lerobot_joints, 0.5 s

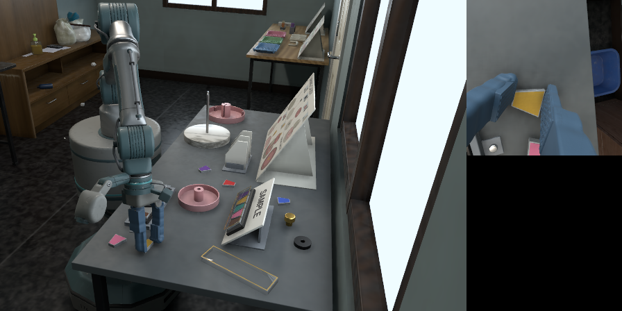R joints 43 43 86 -1 35 146, 531 -477 20, 19 -20 -96, -16 -97 17, 34. Torso joints 52. Base. Camera 1051 -1055 648, -40 80 -45, 88 48 5
{"j1.pos": 43.4, "j2.pos": 43.0, "j3.pos": 86.4, "j4.pos": -1.2, "j5.pos": 34.5, "j6.pos": 145.5, "grip.pos": 37, "t1.pos": 52.2, "forward.pos": 0.0, "left.pos": 0.0, "turn_left.pos": 0.0}

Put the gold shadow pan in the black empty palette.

{"j1.pos": 43.4, "j2.pos": 40.4, "j3.pos": 86.5, "j4.pos": -0.8, "j5.pos": 36.8, "j6.pos": 145.2, "grip.pos": 26, "t1.pos": 52.2, "forward.pos": 0.0, "left.pos": 0.2, "turn_left.pos": 0.0}
